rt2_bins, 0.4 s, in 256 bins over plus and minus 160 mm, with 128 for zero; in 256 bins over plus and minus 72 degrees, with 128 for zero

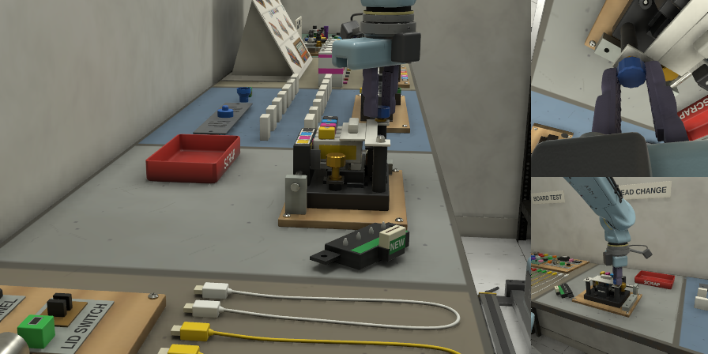R 390 -41 959, 0 0 -100, 71 70 0, 20. Base. Camera 406 961 1141, 13 -95 -27, -99 -14 -1

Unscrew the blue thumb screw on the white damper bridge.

0 124 129 128 128 128 92 131 128 128 128
